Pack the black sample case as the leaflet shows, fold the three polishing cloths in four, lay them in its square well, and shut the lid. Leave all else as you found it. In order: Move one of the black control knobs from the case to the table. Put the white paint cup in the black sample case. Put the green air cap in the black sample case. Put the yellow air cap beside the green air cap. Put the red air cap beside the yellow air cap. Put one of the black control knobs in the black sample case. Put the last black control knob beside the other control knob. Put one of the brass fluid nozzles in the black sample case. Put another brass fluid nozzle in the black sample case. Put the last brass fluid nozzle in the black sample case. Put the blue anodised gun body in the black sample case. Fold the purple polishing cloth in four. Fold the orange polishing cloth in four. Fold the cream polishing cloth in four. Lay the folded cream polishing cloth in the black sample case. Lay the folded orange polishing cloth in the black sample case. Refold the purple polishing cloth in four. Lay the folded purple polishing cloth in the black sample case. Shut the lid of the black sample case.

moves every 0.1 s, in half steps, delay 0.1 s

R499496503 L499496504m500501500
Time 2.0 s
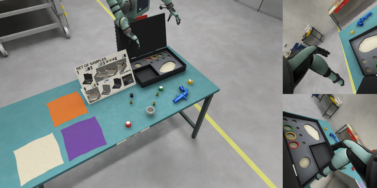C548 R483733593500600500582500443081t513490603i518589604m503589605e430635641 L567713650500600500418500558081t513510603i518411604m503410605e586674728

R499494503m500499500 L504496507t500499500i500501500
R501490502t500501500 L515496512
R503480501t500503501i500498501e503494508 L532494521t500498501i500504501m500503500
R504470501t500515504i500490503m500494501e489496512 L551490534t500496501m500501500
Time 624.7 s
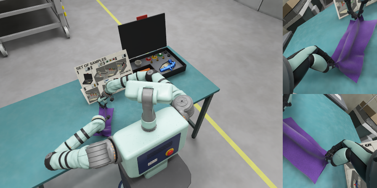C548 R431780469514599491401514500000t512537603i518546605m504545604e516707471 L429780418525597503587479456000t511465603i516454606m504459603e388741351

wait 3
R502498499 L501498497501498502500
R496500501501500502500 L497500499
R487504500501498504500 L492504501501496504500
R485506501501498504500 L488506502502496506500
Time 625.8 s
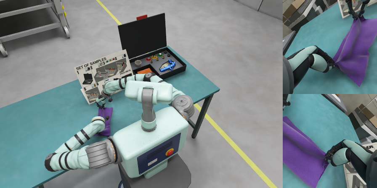C548 R426782470510599491401510498000t512537603i518546605m504545604e513711468 L425782419521598506590483459000t511465603i516454606m504459603e389742350

R490506501500498506500 L492506501504496505500
R494508500500498506500 L496508499504496505500
R500510500 L499510498
R502508499501502504500 L503508497501500504500
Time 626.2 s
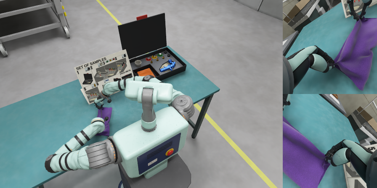C548 R423785470507599492400506497000t512537603i518546605m504545604e511715466 L423785419517598508592487462000t511465603i516454606m504459603e389743349

R504506499499502504500 L504506499501500504500
R504504499499500504500 L504504499
R504502499 L504502499501500502500
R504500499
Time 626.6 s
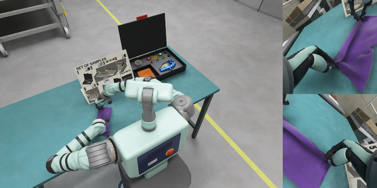C548 R423787470504600491400504498000t512537603i518546605m504545604e512717466 L423787419515598509592489462000t511465603i516454606m504459603e390744348

hold
hold
R502496499500502500500 L499498498t503485494
R499498498t502509497i499493497m500499500 L497498499t503489496i501510496m500499501
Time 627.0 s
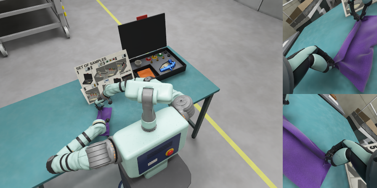C548 R423787470504600491400503498000t512537603i518546605m504545604e512717466 L423787419515599509592490462000t511465603i516454606m504459603e390744348

R497498499501502502500t501500500i500499499m500502501 L497498499t502499500i502502499m499495502
R497498499501504502500t501493501i500504500m500505501 L497498499t501505501i501498499m499493502
R497498499501504502500t501490501i500505500m500506501 L497498499t500509501i500494499m499491501
R496498499501504502500t501490502m500504501 L497498499t500507501i500496500m500496501
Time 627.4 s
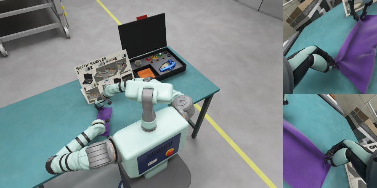C548 R422788470503600491400503500000t512535603i518547605m504548604e512717466 L422788419515599509592490462000t513466603i518454605m503455604e390744348

R496496499501504502500t500494501i500503501m500503501 L496498499t500505501i500495501m500496501
R494496500499504504500i500502500m500502500 L494496500501502502500t500503500m500497500
R493496498500506506500 L494494500i500498500
R493494498500508506500t500499500i500502500m500501500 L496494499m500498500
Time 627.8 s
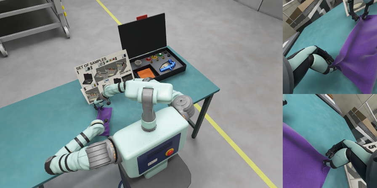C548 R420788471500600491400500503014t513526605i518552605m504553605e511718465 L420788419514599509592491461013t512474605i517448606m503448605e389743347

R494492500501506504500i500501500m500501500 L495492497501500502500t500501500i500499500
R494490500501506504500t500498500i500502500m500502500e491490497 L494490500501502502500t500502500i500498500m500498500
R496486499501510504500 L496486501501506502500
R498480501501512502500t500497500i500502500m500502500 L499480503501508504500t500503500i500497500m500497500
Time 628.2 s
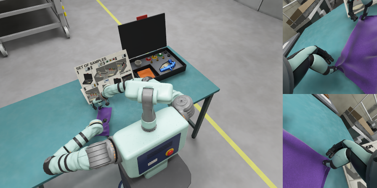C548 R418787471497600492400497508016t513525604i518554605m504554605e510716465 L418787419513599509591491461016t512475604i517446605m503446605e388741346

R503476501500514500500t500498500i500502500 L499476504501508504500i500498500m500498500
R504472501500514500500t500498500i500503500m500502500 L499474504501508504500t500502500i500498500m500498500
R503472501500512500500i500502500m500502500 L499474504503508503500
R502474499500512500500t500498500i500502500m500503500 L499476504503508503500t500502500i500498500m500498500
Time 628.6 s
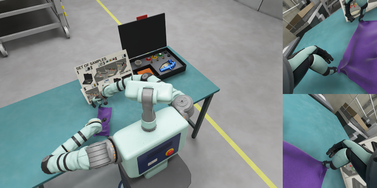C548 R417782471495600492402496519022t513522604i518557605m504556605e509709466 L417782420511599510589494454022t512478604i518443605m503443605e387739346

R504476501500512500500t500498500 L499478504501508502500
R504480501500510500500 L501480504501506502500
R502484499500508500500 L503484501501504502500
R504488499 L503488501
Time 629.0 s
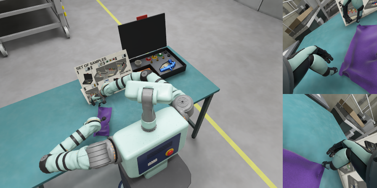C548 R417778472494600493404497528025t512521604i518558605m504559605e508703466 L417778421510599510586496450025t512479604i518442605m503442605e385736346

R504492499500502500500
hold
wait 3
R503496497 L502496499
R505496496
